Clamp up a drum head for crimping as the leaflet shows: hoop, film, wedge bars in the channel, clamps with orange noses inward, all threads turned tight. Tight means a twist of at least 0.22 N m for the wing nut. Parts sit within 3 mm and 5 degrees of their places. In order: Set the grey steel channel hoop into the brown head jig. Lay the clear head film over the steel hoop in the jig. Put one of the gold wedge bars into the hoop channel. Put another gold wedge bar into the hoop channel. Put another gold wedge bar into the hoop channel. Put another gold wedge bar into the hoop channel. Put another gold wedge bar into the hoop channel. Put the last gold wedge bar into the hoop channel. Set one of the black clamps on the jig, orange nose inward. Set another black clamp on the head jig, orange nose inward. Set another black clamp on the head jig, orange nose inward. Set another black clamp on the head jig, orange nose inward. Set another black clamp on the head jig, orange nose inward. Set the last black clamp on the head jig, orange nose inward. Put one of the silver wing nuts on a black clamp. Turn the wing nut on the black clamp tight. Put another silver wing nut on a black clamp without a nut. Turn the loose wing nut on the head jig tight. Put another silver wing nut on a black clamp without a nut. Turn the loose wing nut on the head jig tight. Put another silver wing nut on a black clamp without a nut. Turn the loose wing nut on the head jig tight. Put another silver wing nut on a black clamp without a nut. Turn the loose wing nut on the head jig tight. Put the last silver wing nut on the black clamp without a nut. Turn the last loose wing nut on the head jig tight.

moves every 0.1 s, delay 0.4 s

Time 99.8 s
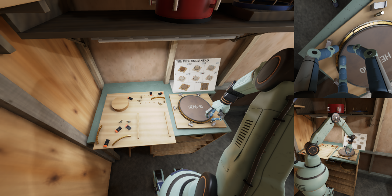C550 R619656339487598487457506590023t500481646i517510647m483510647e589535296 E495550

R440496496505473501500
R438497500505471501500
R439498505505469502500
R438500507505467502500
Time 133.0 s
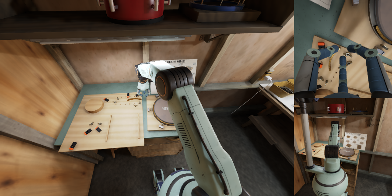C550 R491655392503600506502506400025t500480647i518510646m482510647e523561315 E495550

R488504501
hold
hold
hold
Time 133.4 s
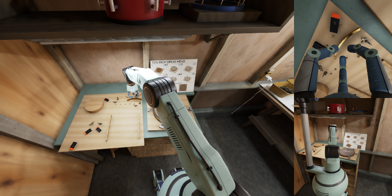C550 R472660392500600508520508402025t500480647i518510646m482510647e514572316 E495550

R501512501500499500500
R501522501
R500523501
R500518501
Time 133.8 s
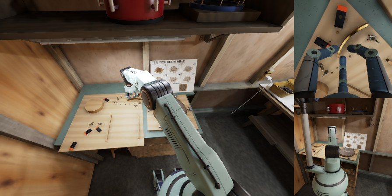C550 R470661392499600508522508403025t500480647i518510646m482510647e514573316 E495550

R501511500
hold
R500501500m500501500
hold
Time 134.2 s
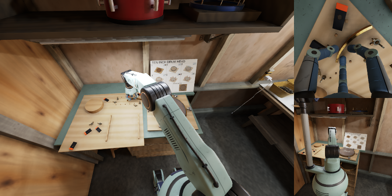C550 R470669392500600508523508403025t500480647i518510646m482510647e513578317 E495550

Rt500505500i496498500m504498500
hold
Rt500505500i496498500
Rt500505500i496498500m504498500
Rt500505500i496498500m504498500
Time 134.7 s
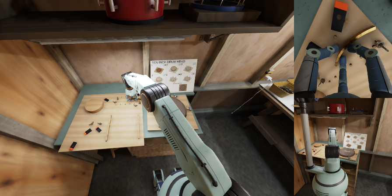C550 R470670392499600508522508403024t500480647i518510646m483510646e513578317 E495550

Ri496497500m504498500
Rt500499500i496497500m504498500
Rt500504498i497497498m503498498
Rt500507496i493495495m507496495
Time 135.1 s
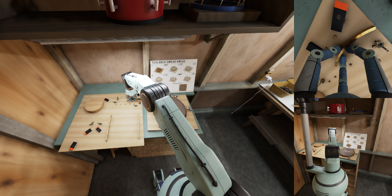C550 R470670392499600508522508403014t500486647i513508647m487508646e513578317 E495550

R500501501t500511495i491494494m509494494
hold
R500500500
hold
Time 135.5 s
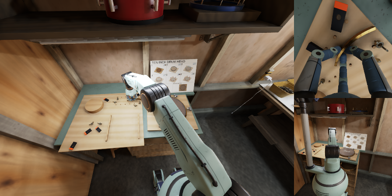C550 R470670392499600508522508403007t500487647i509506646m491506645e513578317 E495550

hold
R500488500
R501476500500503500500
R506470500500518502500
R513472499500535503500
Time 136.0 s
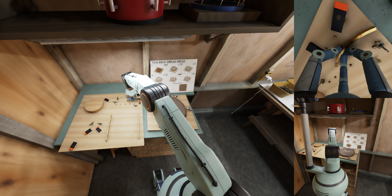C550 R470671393499600508522508403004t500488646i507506645m494506644e513579317 E495550

R517479499499546504500
R519487498498551504500
R519491498499554504500
R519491499499554504500
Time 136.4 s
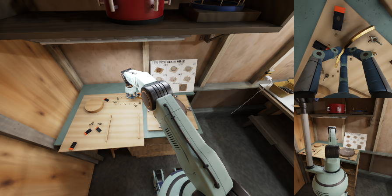C550 R471662392499600509511509401004t500488646i507506645m494506644e514573316 E495550

R519492499498554504500
R519492498498554503500
R520492498499554503500
R520493498499554503500
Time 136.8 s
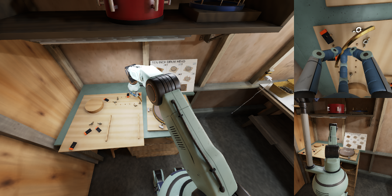C550 R479656392499600508440506420004t500488646i507506645m494506644e519564315 E495550

R519494498498554504500
R519496499498555504500
R519497499499553503500
R519497498499554503500
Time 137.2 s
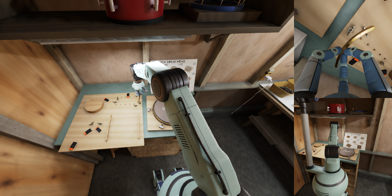C550 R488652391499600507400499490004t500488646i507506645m494506644e524557314 E495550

R519497498499554503500
R519499498498554503500
R519500499499554503500
R519501499499555503500
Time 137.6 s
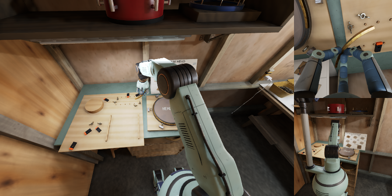C550 R496650390498600506425494566004t500488646i507506645m494506644e529553313 E495550

R518503498499554504500
R519503498499554504500
R519503498499554504500
R519503498499553503500
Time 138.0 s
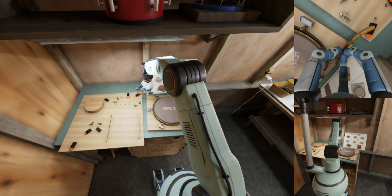C550 R505650390498600506498494600004t500488646i507506645m494506644e533550312 E495550

R519504498499554503500
R519504498499554504500
R519504498498554504500
R518503499498554504500
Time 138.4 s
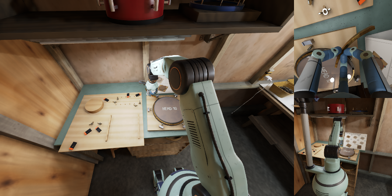C550 R514651389497600507579498562004t500488646i507506645m494506644e538547312 E495550

R518504499498552503500
R517503498499548503500
R513502499499537502500
R508502499499525502500
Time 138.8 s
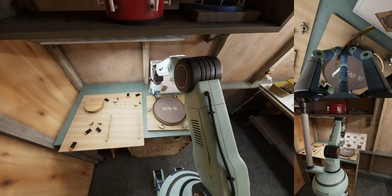C550 R522653388496600507599505484004t500488646i507506645m494506644e542546312 E495550

R504501500500513501500
hold
hold
hold
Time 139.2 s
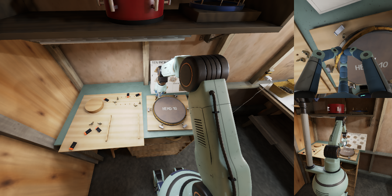C550 R529655388496600507570508429004t500488646i507506645m494506644e545545312 E495550

R501504501497501507500
R503508503494502514500
R504510504494501514500
R503509502496501510500
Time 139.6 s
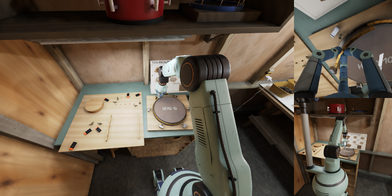C550 R530655388496600508564509424004t500488646i507506645m494506644e545545312 E495550

R501510500498500506500
R500511499
hold
R500502500
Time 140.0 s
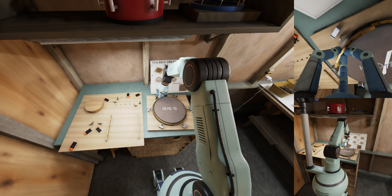C550 R530658389479598500561513422004t500488646i507506645m494506644e550550316 E495550

R500500500
hold
hold
Rt500507496i496495496m503496497
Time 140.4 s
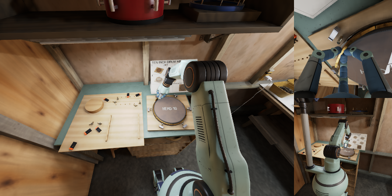C550 R530662389476597499560515422004t500488646i507506645m494506644e551552317 E495550

Rt500502498i501498499m498499500
Rt500495500i507502502m492502502
Rt500493500i509503502m490503503
Rt500494501i510503503m490504503
Ri508503502m494503502
Rt500499500i507503502m498501500
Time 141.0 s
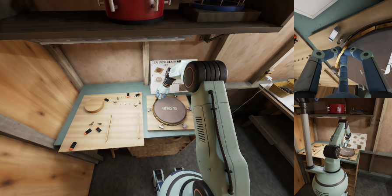C550 R530662389476597499560515422005t500487646i507507644m493506644e551552317 E495550

hold
Ri506503502
Ri506503502
R500499500i506503502
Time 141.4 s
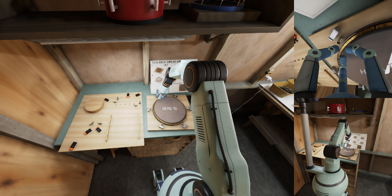C550 R530661389476597499560515422021t500481647i514508646m483510647e551552317 E495550

R500496500
R500490500i505503502
R500484500i500500501
R500485500i497499499
R500493500i496498499
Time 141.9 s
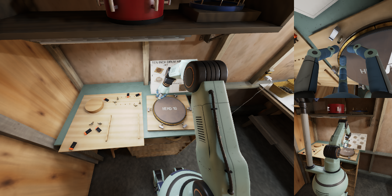C550 R530661389476597499560514422024t500481646i519511647m484509646e551552317 E495550

hold
hold
hold
R490499494501496499500t500488500i510506500m489506500
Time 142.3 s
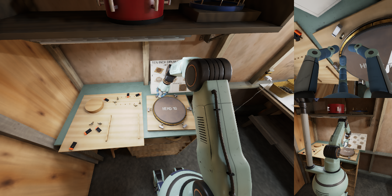C550 R530655389476597499560515422023t500481646i518510647m484509646e551549315 E495550

R478497487502490498500t500477500i519511500m480512500
R463496479504483497500
R452497472505477497500i512507500m488507500
R446497469504474497500
R445498468504473497500
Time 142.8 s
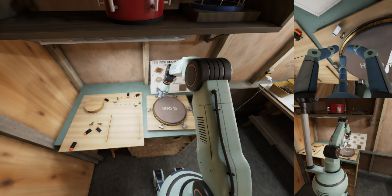C550 R527655387477597499564515425032t500475647i521512647m479512646e548547314 E495550

R446499469503473497500
R446499469503473498500
R446500469502473498500
R445500468502473498500
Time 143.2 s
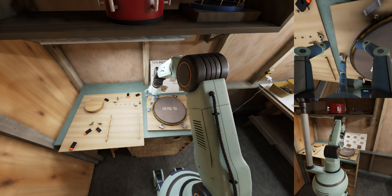C550 R506654375482598499587515452067t500458647i536521647m464521646e537541307 E495550

R445500469502474499500
R445500469501474500500
R445500469500475500500
R446501469500476500500
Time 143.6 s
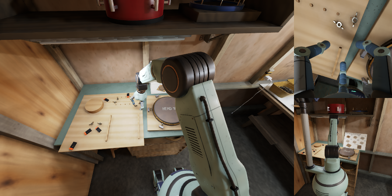C550 R482653361487599497599512493067t500458647i536521647m464521646e524540301 E495550

R445501468500476501500
R445501469500477501500
R446504469500478501500
R447508469500480502500
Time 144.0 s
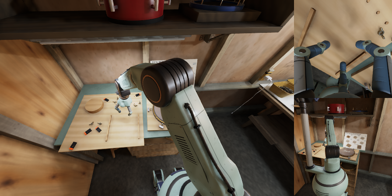C550 R458653347490599494594511531067t500458647i536521647m464521646e511544296 E495550

R448511470500481503500
R451513473499483502500
R463512479499487502500
R475509486499491502500
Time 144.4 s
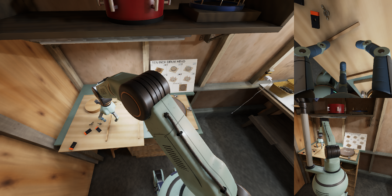C550 R434655332492599492578511562067t500458646i536521647m464521646e498551291 E495550

R488504493
R497502498500499501500
hold
hold
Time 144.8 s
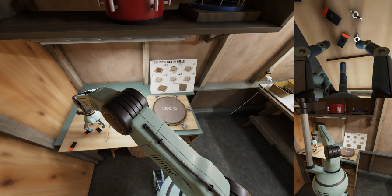C550 R415660321492599489561513578067t500458646i536521647m464521646e488562288 E495550

R499506499
R497513497
R497517496
R497518496
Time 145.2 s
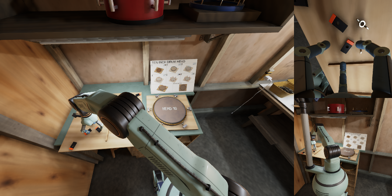C550 R413661320492599489559514579067t500458646i536521647m464521646e487563288 E495550

R499516497
R500512499
R500507500
hold
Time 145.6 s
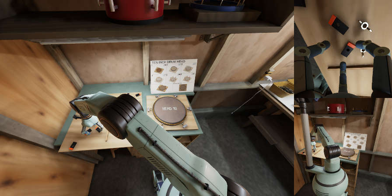C550 R412665319492599489559514579067t500458646i536521647m464521646e486565288 E495550

hold
Rt500506500i496498500m505497500
Rt500510500m508495500
Rt500505500m505497500
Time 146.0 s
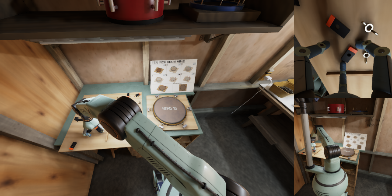C550 R412670319491599489559514579067t500458646i535520646m464521646e484568288 E495550

Rt500505500i496498500m504498500
Rm503499500
Ri496498500
Rt500502500i497499500m503499500
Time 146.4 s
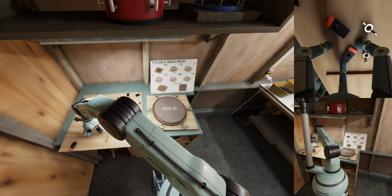C550 R412670319491599489559514579058t500465647i534519646m468518646e484568288 E495550

Rt500505499i493496499m507496499
Rm507496498
Rt500505498i492496498m507496498
Rt500497501i496499501m500502501
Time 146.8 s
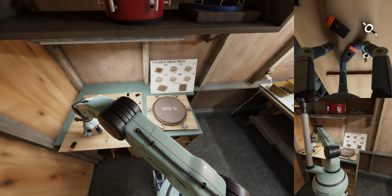C550 R412670319491599489559514579052t500468647i532518646m471517646e484568288 E495550

hold
Ri495499501m500503501
Rm501503500
Ri494498500
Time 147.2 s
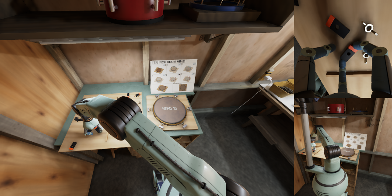C550 R412670319491599489559514579046t500473645i531517646m472514646e484568288 E495550

Ri494498500
R501501499i493498500m503502500
R502492500
R506481502500498500500
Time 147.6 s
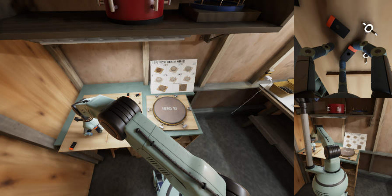C550 R412670319491599489559514579050t500468647i530517647m471516647e484568288 E495550

R520471509501493500500i494499499m505499499
R535467516501488500500
R545471521501484500500i494500498m506498499
R550478524502482500500m507498498
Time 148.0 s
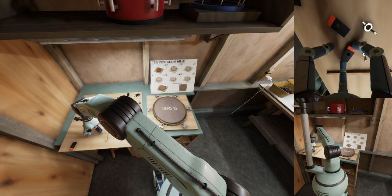C550 R413666319491599489558514580050t500468647i528515648m469518648e486565288 E495550

R553487526502482499500
R555494526502483499500i494500498m508498498
R556498527502483499500m508498498
R555499526502482499500
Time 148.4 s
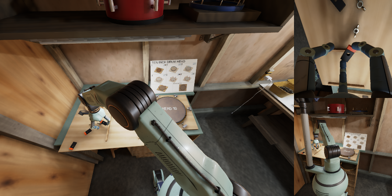C550 R431654328493599491539511591050t500468647i528515647m469518647e498550290 E495550

R555500526501482499500i493500498m509497498
R555500526501483499500
R554500526501483498500
R555499527501483498500m509498498
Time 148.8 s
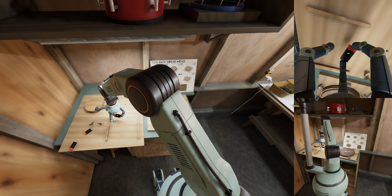C550 R455652339496600492513508599050t500468647i529516647m470517647e511542294 E495550

R555500526501484499500
R554500526500484499500i492500498m509498498
R555500527500483498500
R554500527500483498500i491499497m510498497
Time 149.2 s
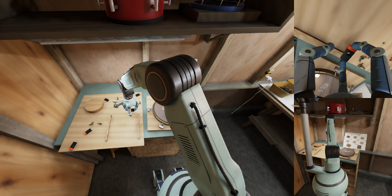C550 R480652351499600493487507599049t500468647i529516647m471516647e522539299 E495550

R554500526500484498500
R555500526500484498500i490499497
R555500526500483499500
R554501526499483499500
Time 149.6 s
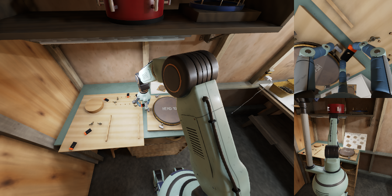C550 R501652362502600493466507594049t500468647i529517647m471516647e530538302 E495550

R554501527499484498500i489498498m510499498
R554501527499484498500
R555503527499483499500
R554504526499483499500i489498497m511499497
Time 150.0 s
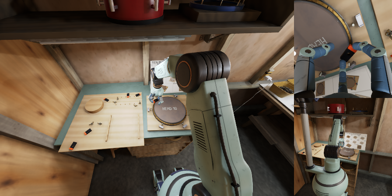C550 R529652375506600493441509580049t500468647i529517646m472515646e542542309 E495550

R553506525499483499500i488498497
R549508524499484499500
R538507519499488499500
R525505512499492499500m512499497
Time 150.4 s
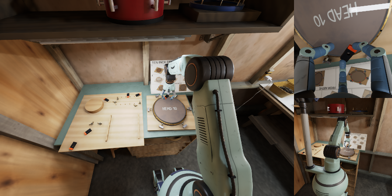C550 R550653385508599493425511565049t500468647i529516647m471516647e550547314 E495550

R512502506
R503501501500499499500i487498497
R500500500
Ri487497497
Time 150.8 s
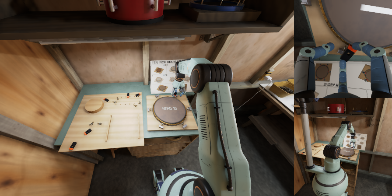C550 R569656394511599493413513548049t500468647i529516647m471516647e559556320 E495550

Rm513499497
hold
R499502500
R498507500500502499500i486498497
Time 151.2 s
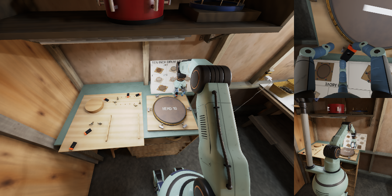C550 R571656395512599493412514546049t500468647i529516647m471516647e560558321 E495550

R498509500i486498496m513499496
R498508500
R499505500m514499496
Ri486498496
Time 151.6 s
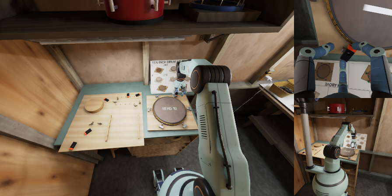C550 R571657395512599493413514547049t500468647i529516647m471516647e560558321 E495550

hold
hold
R500502500498500501500
R500504500497500502500i485498496m515499496
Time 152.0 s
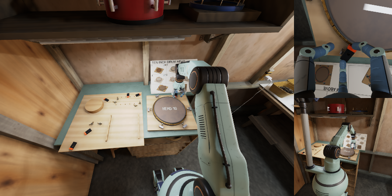C550 R571660395513599493413515548049t500468647i528516647m471516647e560560322 E495550

R501505501496500502500
R501503501496500502500t500494500i490501496m510502497
R500503501t500490500i495504497m505505498
Ri497505497m504505498
R500500500i498506498m502505498
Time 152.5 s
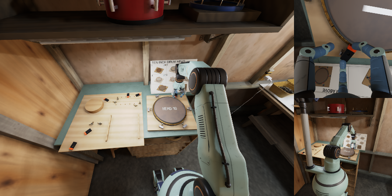C550 R571661395511599490413514547049t500468647i528516647m471516647e560562323 E495550

Ri499506499m501504499
Ri500505500m500503499
Ri501503501m499503500
Ri502503501m498503500
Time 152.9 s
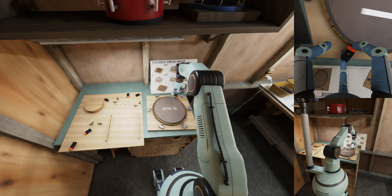C550 R571662396509599487413515547057t500459647i530518645m471519646e561566324 E495550

Ri502502501m497502501
Ri503500501m495499501
R500497500t500506500i498494501m502493501
R500484500t500512500i493491501m507491501
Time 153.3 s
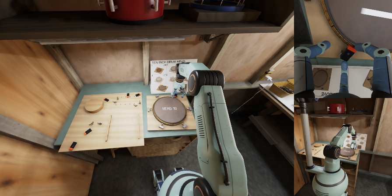C550 R571662396509599487413515547062t500458647i531523645m470523645e561566324 E495550

R500473500t500513500m508492501
R500479500t500505500i497497500m503497500
Rt500505498i495496498m505496498
Rt500503500i497497500m504498500
